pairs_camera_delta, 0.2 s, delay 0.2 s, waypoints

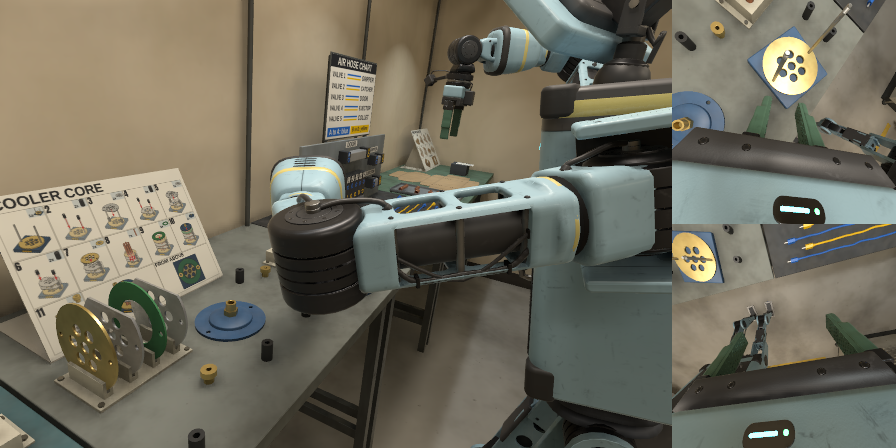R 311 -249 1081, -9 94 32, 46 -25 85, 110. L -31 47 855, 4 62 78, 100 1 -6, 34. Base. Camera 493, 9 -94 -32

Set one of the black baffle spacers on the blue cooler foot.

R: position x=+0 y=+0 z=+0 rotation rx=-0.1 ry=+0.0 rz=+0.1 | L: position x=-31 y=+75 z=+3 rotation rx=+6.4 ry=+13.2 rz=+7.7 | base forward=+0 left=-1 turn_left=+0.0
